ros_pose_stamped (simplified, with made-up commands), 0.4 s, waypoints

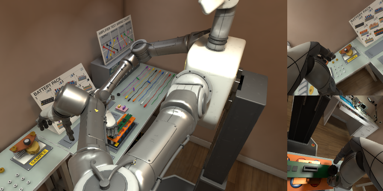R 461 93 103, 1 1 -100, -90 44 0, 22, tips 14 24 134, 16 78 136, 7 47 80, -11 43 71. L 464 401 423, 0 0 -100, -100 0 0, 104, tips 9 10 133, 25 -112 135, 7 -113 135, -11 -113 131. Base. Camera -19 739 1013, 33 -71 -62, -89 -46 5
right_pose: {position: {x: 0.4612, y: 0.0926, z: 0.1031}, orientation: {x: -0.527, y: 0.850, z: 0.002, w: 0.005}}
right_gripper: {position: 0.0223}
right_thumb: {thumb_x: 0.0141, thumb_y: 0.0237, thumb_z: 0.1342}
right_index: {index_x: 0.0162, index_y: 0.0776, index_z: 0.1356}
right_middle: {middle_x: 0.0068, middle_y: 0.0469, middle_z: 0.0800}
right_ring: {ring_x: -0.0107, ring_y: 0.0431, ring_z: 0.0713}
left_pose: {position: {x: 0.4644, y: 0.4008, z: 0.4234}, orientation: {x: -0.707, y: 0.708, z: 0.000, w: 0.001}}
left_gripper: {position: 0.1037}
left_thumb: {thumb_x: 0.0088, thumb_y: 0.0099, thumb_z: 0.1331}
left_index: {index_x: 0.0249, index_y: -0.1125, index_z: 0.1348}
left_middle: {middle_x: 0.0065, middle_y: -0.1126, middle_z: 0.1353}
left_ring: {ring_x: -0.0114, ring_y: -0.1133, ring_z: 0.1313}
base: {forward: 0.0000, left: 0.0000, turn_left: 0.000}

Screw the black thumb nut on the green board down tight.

right_pose: {position: {x: 0.4608, y: 0.0937, z: 0.1016}, orientation: {x: -0.841, y: 0.541, z: 0.001, w: -0.002}}
right_gripper: {position: 0.0222}
right_thumb: {thumb_x: 0.0140, thumb_y: 0.0238, thumb_z: 0.1342}
right_index: {index_x: 0.0160, index_y: 0.0780, index_z: 0.1356}
right_middle: {middle_x: 0.0065, middle_y: 0.0470, middle_z: 0.0799}
right_ring: {ring_x: -0.0107, ring_y: 0.0431, ring_z: 0.0714}
left_pose: {position: {x: 0.4641, y: 0.4017, z: 0.4233}, orientation: {x: -0.707, y: 0.708, z: -0.001, w: 0.001}}
base: {forward: 0.0000, left: 0.0000, turn_left: -0.001}
